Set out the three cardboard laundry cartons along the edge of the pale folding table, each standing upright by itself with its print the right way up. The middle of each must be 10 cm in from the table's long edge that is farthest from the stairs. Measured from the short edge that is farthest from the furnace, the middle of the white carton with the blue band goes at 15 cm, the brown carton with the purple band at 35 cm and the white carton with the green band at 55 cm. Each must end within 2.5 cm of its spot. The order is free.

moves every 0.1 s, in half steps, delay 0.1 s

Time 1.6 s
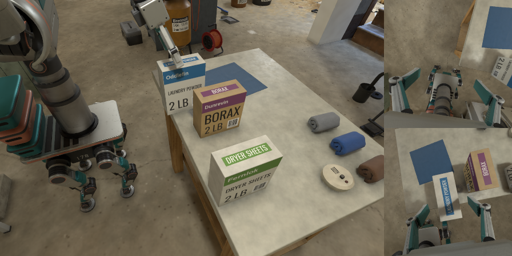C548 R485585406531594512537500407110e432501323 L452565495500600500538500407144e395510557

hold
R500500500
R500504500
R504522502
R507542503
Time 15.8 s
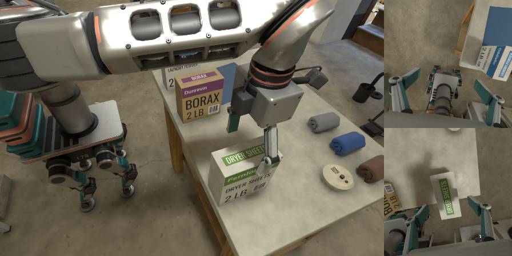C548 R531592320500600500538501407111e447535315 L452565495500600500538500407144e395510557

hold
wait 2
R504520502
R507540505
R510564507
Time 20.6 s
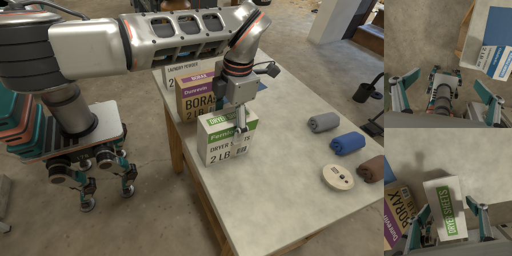C548 R526609351500600500538500407102e449536316 L452565495500600500538500407144e395510557

R500420500e498476506
R500394500500500500506e496464509
R500380500e500458515
R500382500499500502507e502456520
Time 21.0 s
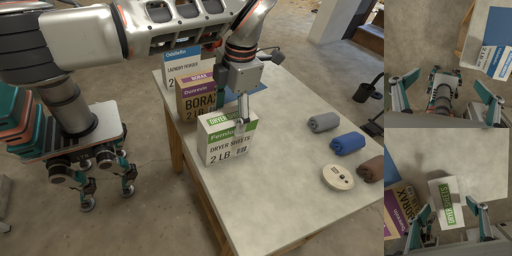C548 R526598351500600500538500407103e448533317 L452565495500600500538500407144e395510557

R500404500e500460520
R500430500
R500458500
hold
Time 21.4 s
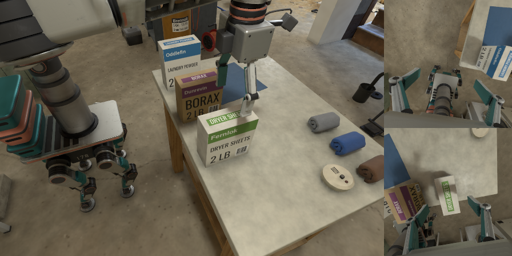C548 R526581351500600500538500407110e448526320 L452565495500600500538500407144e395510557

hold
hold
hold
hold
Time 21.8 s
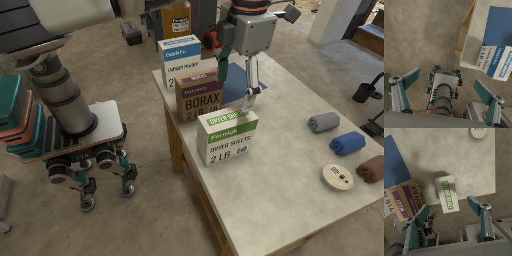C548 R526579351500600500538500407110e448525320 L452565495500600500538500407144e395510557

hold
hold
hold
hold
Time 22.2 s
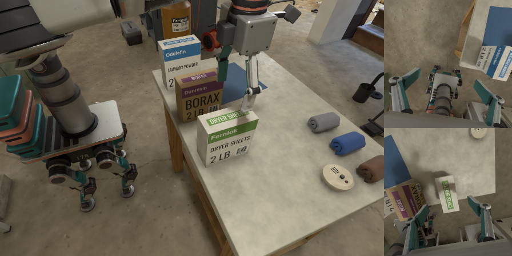C548 R526579351500600500538500407110e448525320 L452565495500600500538500407144e395510557

hold
hold
hold
hold
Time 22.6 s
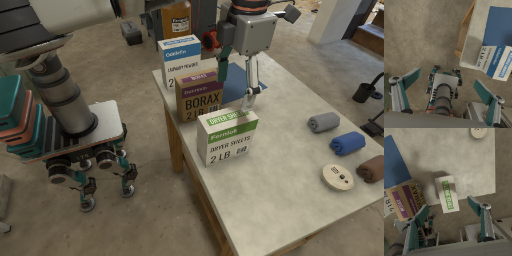C548 R526579351500600500538500407110e448525320 L452565495500600500538500407144e395510557

done
